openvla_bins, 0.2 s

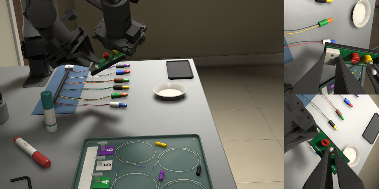R -83 -120 944, 4 48 87, 57 -73 38, 9. L -124 -83 984, 58 73 35, 78 -38 -50, 21. Camera 447, -5 -91 -42

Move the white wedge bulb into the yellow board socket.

128 130 128 129 127 127 18 128 129 128 126 128 130 37
